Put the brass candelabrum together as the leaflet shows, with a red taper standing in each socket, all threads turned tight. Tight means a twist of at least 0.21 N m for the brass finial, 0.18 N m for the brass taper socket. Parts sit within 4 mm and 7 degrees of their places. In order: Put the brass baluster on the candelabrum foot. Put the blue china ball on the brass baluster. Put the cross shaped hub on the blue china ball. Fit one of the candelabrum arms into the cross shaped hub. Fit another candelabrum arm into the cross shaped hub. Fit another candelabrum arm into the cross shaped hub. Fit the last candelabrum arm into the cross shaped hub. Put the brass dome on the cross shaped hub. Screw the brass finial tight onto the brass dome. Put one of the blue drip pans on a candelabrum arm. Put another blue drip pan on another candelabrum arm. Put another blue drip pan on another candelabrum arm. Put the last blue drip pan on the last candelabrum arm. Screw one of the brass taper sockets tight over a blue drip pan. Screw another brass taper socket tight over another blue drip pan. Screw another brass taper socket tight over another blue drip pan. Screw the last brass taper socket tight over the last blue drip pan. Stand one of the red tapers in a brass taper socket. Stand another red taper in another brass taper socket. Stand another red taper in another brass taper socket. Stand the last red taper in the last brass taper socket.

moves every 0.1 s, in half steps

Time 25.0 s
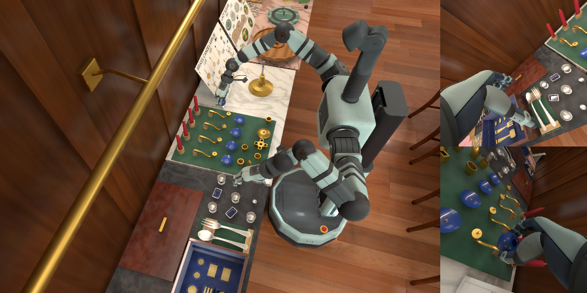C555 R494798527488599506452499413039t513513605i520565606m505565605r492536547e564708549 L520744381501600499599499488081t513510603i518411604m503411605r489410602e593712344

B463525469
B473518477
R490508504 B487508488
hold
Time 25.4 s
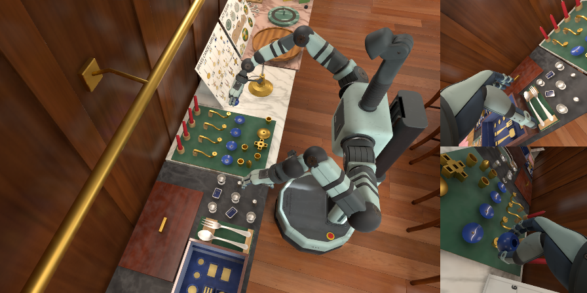C555 R507797526488599507447500415039t513513605i520565606m505565605r492536547e580709544 L525744379501600500598499483081t513510603i518411604m503411605r489410602e596711338

hold
hold
hold
hold
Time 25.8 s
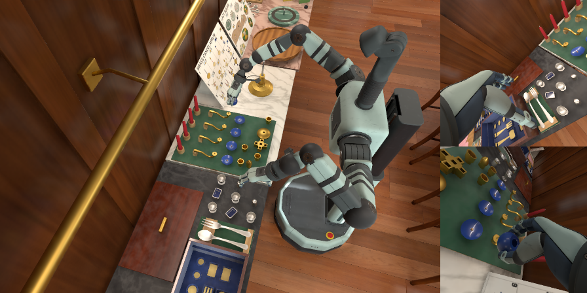C555 R506798528488599507447499415039t513513605i520565606m505565605r492536547e580708544 L524744380501600499598499483081t513510603i518411604m503411605r489410602e595711338

hold
hold
hold
hold
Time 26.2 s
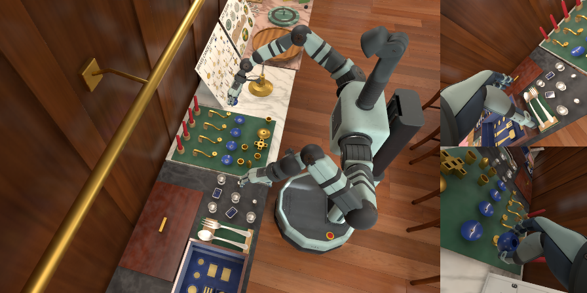C555 R506798527489599507447500415039t513513605i520565606m505565605r492536547e580709544 L523744380501600499598499483081t513510603i518411604m503411605r489410602e596711338

hold
hold
hold
hold
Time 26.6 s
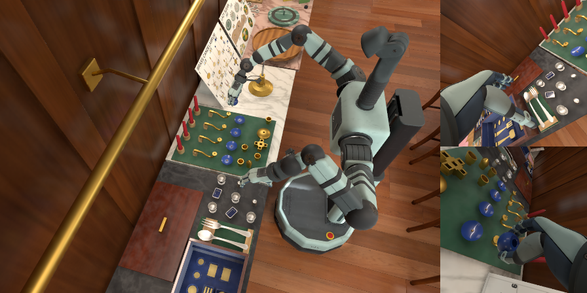C555 R506798527488599507447500415039t513513605i520565606m505565605r492536547e580708544 L524744380501600500598499483081t513510603i518411604m503411605r489410602e596711338

hold
R516480518500522500500
R532462540500546500500
R550446562500574502500
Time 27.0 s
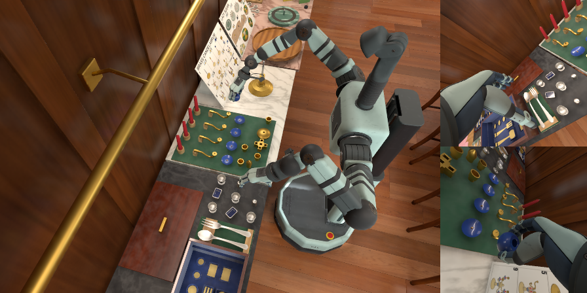C555 R510793533491599509428500431039t513513605i520565606m505565605r492536547e585702545 L523744380501600499598499483081t513510603i518411604m503411605r489410602e596711338

R565444582500596500500
R569444591500606500500
R569448593500610500500
R567452593502610498500
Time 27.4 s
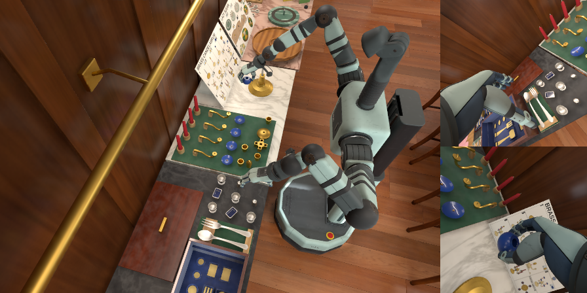C555 R525781554500599513400500504039t513513605i520565606m505565605r492536547e601686544 L524744380501600500598499483081t513510603i518411604m503411605r489410602e596711338

R567456593502610498500
R569458595502612500500
R569462595500610500500
R565472592500606498500
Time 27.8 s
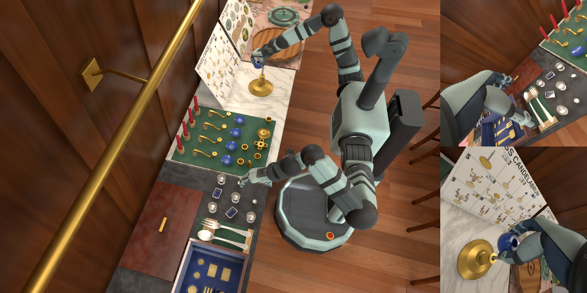C555 R540773574510599509435500576039t513513605i520565606m505565605r492536547e604680536 L524744380501600500598499483081t513510603i518411604m503411605r489410602e596711338

R559484584502596498500
R542500560502570498500
R526512536500542500500
R514512516500520500500
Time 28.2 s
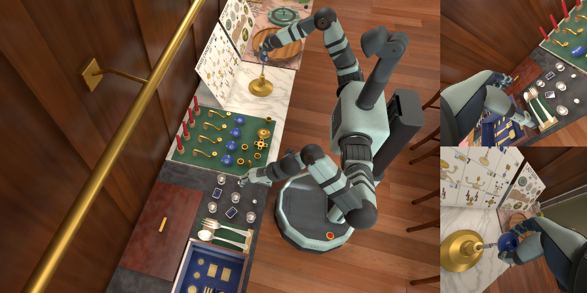C555 R548773586513599504476500597039t513513605i520565606m505565605r492536547e598683535 L523744380501600499598499483081t513510603i518411604m503411605r489410602e596711338

hold
hold
hold
hold
hold
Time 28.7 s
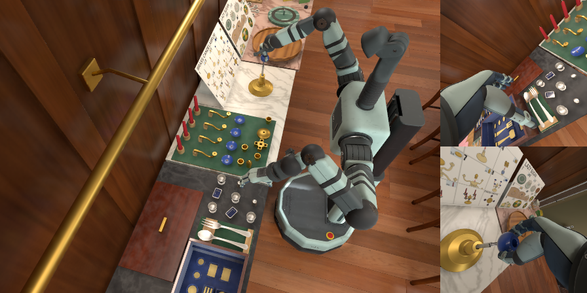C555 R548774586514599504476499597039t513513605i520565606m505565605r492536547e597683535 L524744380501600500598499483081t513510603i518411604m503411605r489410602e596711338

hold
hold
R500506502498500502500
R500514504496500502500
R500520504496500502500
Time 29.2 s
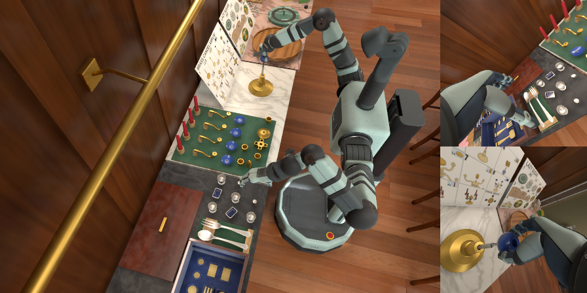C555 R547775586513599503476501597039t513513605i520565606m505565605r492536547e597684537 L524744380501600500598499483081t513510603i518411604m503411605r489410602e596711338

R502526502
R502540500
R502554500500500504500
R504546500496500518500
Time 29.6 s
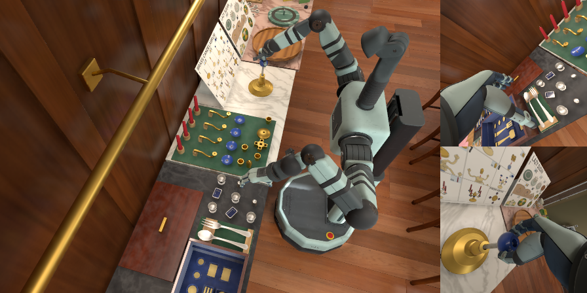C555 R547784586512599502477501597039t513513605i520565606m505565605r492536547e594688539 L524744380501600500598499483081t513510603i518411604m503411605r489410602e596711338

R508530502492500532500e540506554
R510518502490500542500
R510516502490500546500t503518496
R508516502488502548500
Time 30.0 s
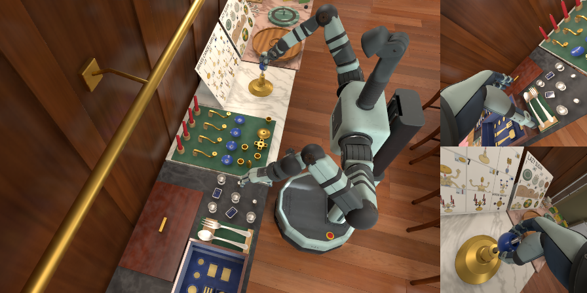C555 R548789586483598495476501597039t512513605i520564606m505565605r492536547e606689552 L524744380501600500598499483081t513510603i518411604m503411605r489410602e596711338

R506522500488502544500
R504540500494500528500
R502552500498500514500
R502544500
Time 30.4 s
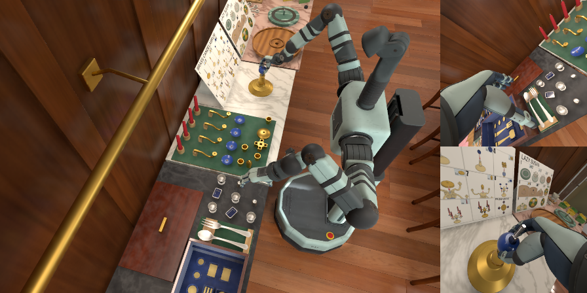C555 R548797586461592490477501597039t513513604i520564606m505564605r492536547e612696562 L524744380501600499598499483081t513510603i518411604m503411605r489410602e595711338

R500528498
R502512498t501513498i499494499m500495499
Rt501514498
R502502500498500500500t501516497i499493498m500493499
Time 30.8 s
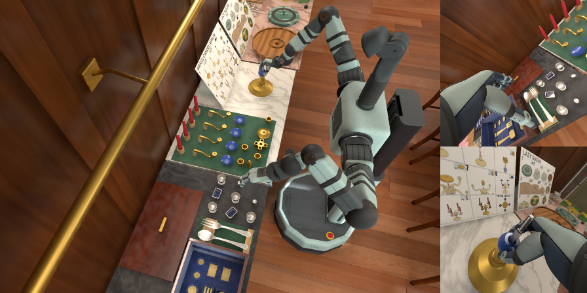C555 R548800586460591490477501597039t513513604i520565606m505565605r492536547e611698563 L524744380501600500598499483081t513510603i518411604m503411605r489410602e596711338

Rt501517497i499491498m500492499
Rt501518497
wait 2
R502500500t500509499i499496500m500496500
Rt500499500i499500500m500499500
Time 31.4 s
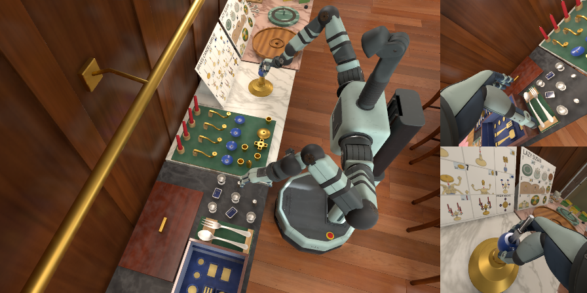C555 R548800586460591489477502597040t513513604i520565605m505565605r492536547e611699563 L524744380501600500598499483081t513510603i518411604m503411605r489410602e595711338

Ri500501500m500501500
hold
Rt500499500i500501500m500501500
R504498500i500501500m500501500
Rt500495500i500505500m500505500
R502498500t500493500i500508500m500508500r500499504
Ri500507500m500507500r500498505
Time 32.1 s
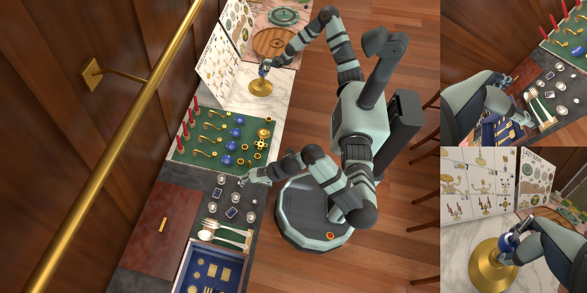C555 R548801586461591489477502597051t513507605i520571605m505571605r492536548e611698563 L524744380501600499598499483081t513510603i518411604m503411605r489410602e596711338

Rt499496500r500498506
Rt499500500i499500500m500501500r500499504
R506488500t500497500i500503500m500503500r500500503
R512474502t500494500i500506500m500506500
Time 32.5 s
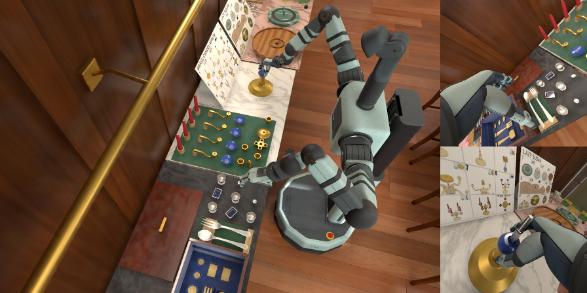C555 R548800586461591489477502597059t513504605i520575605m505575605r492534554e612698563 L524744380501600499598499483081t513510603i518411604m503411605r489410602e596711338

R522450504t500491500i500509500m500509500r500500501
R532424502t500491500i500508500m500508500r500500501
R530404484e552432454
R520398460e521414410
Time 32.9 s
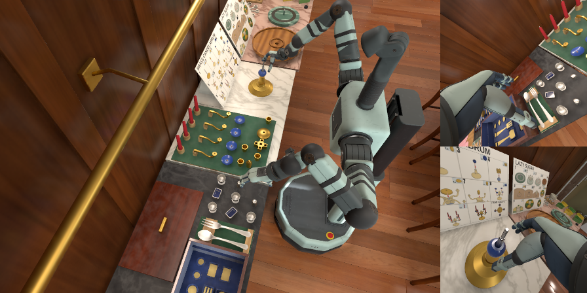C555 R553785586460591489477502597079t513493604i520585605m505585605r492534555e622687557 L524744380501600499598499483081t513510603i518411604m503411605r489410602e596711338

R497418428e475416374
R477448396e451440374
R465480378e443468394
R465504376
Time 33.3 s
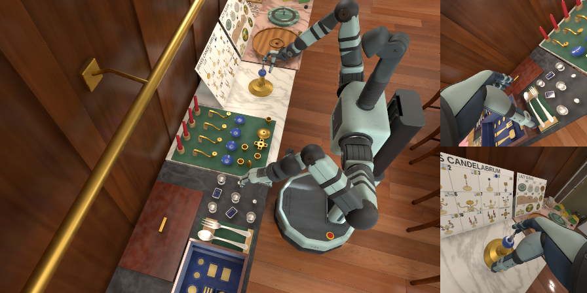C555 R550773565461591489477501597080t513493604i520585606m505585605r492534556e615673532 L524744380501600500598499483081t513510603i518411604m503411605r489410602e595711338

R467522380500496500500
R471530380500492498500e437510422
R473536380502484494500e443518430
R475542380502474492500e449522430
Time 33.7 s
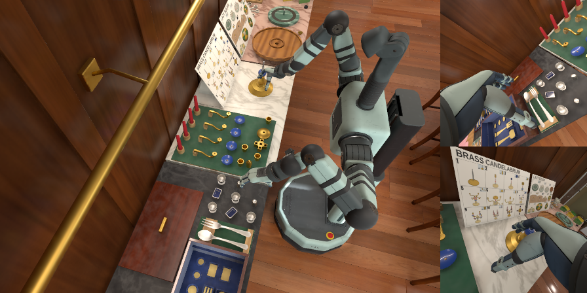C555 R543779538464593488471501596080t513493604i520585606m505585605r492534556e601675513 L524744380501600499598499483081t513510603i518411604m503411605r489410602e595711338

R477546382504464488500e453526432
R481550384506458486500e456530438
R487554386510452484500e454536460
R489558386512446484500e448542484
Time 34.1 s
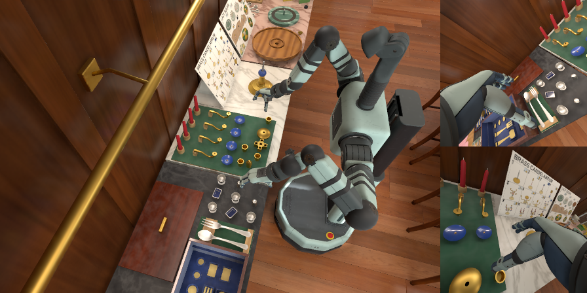C555 R540791511479597484443501582080t513493604i520585606m505585605r492534556e592681500 L524744380501600500598499483081t513510603i518411604m503411605r489410602e596711338

R495562386514442486500e444552490
R499566388518438486500e438562494
R503566394520438488500e436574498
R507568404520442490500e436584500
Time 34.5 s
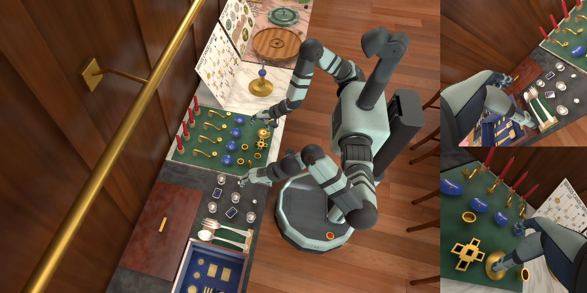C555 R540805487496600491412501548080t513493604i520585606m505585605r492534556e578695499 L524744380501600500598499483081t513510603i518411604m503411605r489410602e596711338

R511560430516456494500e448578500
R510544460508472498500e464562504
R506526482504486500500e480536502
R504510496
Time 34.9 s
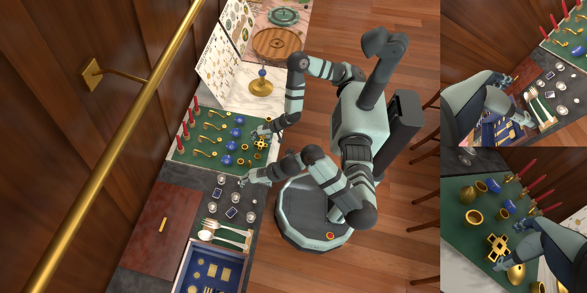C555 R542816476500600499403500526080t513493604i520585606m505585605r492534556e570708499 L524744380501600500598499483081t513510603i518411604m503411605r489410602e596711338

hold
hold
R502520502
R502540502498500498500e482542508
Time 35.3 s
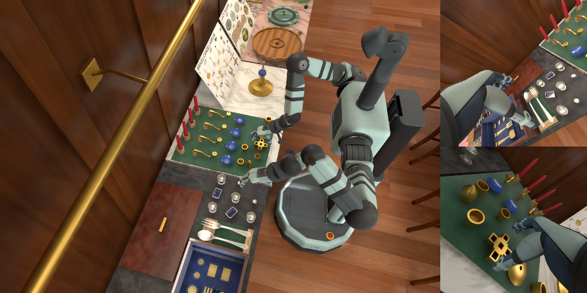C555 R542818476500600499403500526080t513493604i520585606m505585605r492534556e569710498 L524744380501600500598499483081t513510603i518411604m503411605r489410602e596711338

R502542502e478550518
R500532504e484538512
R502516504e492522504
Re498508498
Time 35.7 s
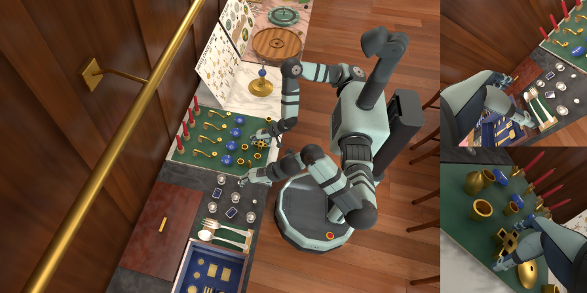C555 R542825476501600499403501526080t513493604i520585606m505585605r492534556e566718500 L523744380501600500598499483081t513510603i518411604m503411605r489410602e596711338

hold
hold
R502500502t500503500m500499500
R502502502502500502500t500506500i500496500m500495500
